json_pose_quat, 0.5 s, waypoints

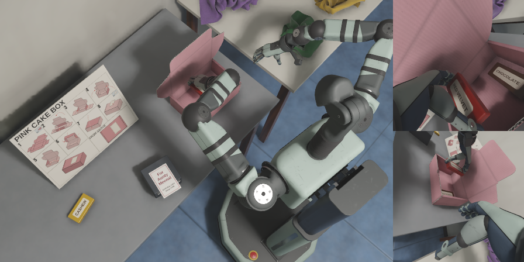R 469 -235 153, -1 -1 -100, 67 74 -1, 81, tips 13 -11 103, 18 89 104, 3 89 106, -11 90 102. L 541 38 124, -2 1 -100, -99 -13 1, 81, tips 13 20 98, 18 -96 100, 3 -95 102, -11 -96 98. Base. Camera -32 560 1585, 28 -25 -93, -62 -79 2
{"right": {"position": [0.469, -0.235, 0.153], "rotation": [0.001, -0.360, -0.933, 0.005], "gripper": 0.081, "thumb": [0.013, -0.011, 0.103], "index": [0.018, 0.089, 0.104], "middle": [0.003, 0.089, 0.106], "ring": [-0.011, 0.090, 0.102]}, "left": {"position": [0.541, 0.038, 0.124], "rotation": [0.000, 0.753, -0.658, -0.010], "gripper": 0.081, "thumb": [0.013, 0.020, 0.098], "index": [0.018, -0.096, 0.100], "middle": [0.003, -0.095, 0.102], "ring": [-0.011, -0.096, 0.098]}, "base": [0.000, 0.000, 0.000]}

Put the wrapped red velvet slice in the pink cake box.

{"right": {"position": [0.469, -0.234, 0.154], "rotation": [0.001, -0.360, -0.933, 0.004], "thumb": [0.013, -0.010, 0.104], "index": [0.017, 0.089, 0.104]}, "left": {"position": [0.550, 0.014, 0.124], "rotation": [0.000, 0.750, -0.662, -0.007], "thumb": [0.012, 0.019, 0.098], "index": [0.017, -0.086, 0.104], "middle": [0.003, -0.091, 0.103]}}
